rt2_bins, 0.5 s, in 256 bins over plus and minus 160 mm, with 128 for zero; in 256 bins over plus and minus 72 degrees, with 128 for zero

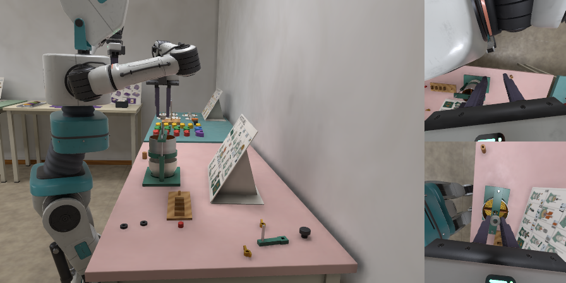R 358 -41 275, 0 0 -100, 93 -36 0, 28. L 207 161 387, 0 1 -100, 10 99 1, 46. Base. Camera -62 -1310 474, 45 87 -23, 89 -45 4

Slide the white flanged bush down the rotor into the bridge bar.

0 128 129 125 127 128 128 220 128 128 128 128 128 128 163 128 128 128
